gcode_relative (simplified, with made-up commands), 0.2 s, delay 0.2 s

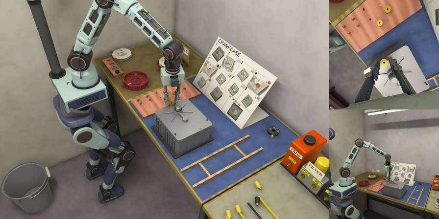R 312 -396 137, 0 0 -100, 95 -33 -1, 33. Base. Camera -249 -1235 1061, 38 61 -70, 85 -53 0

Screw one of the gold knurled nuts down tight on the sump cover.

G91 G1 X0.0 Y0.0 Z0.0 A0.0 B0.1 C-5.7 S13.7
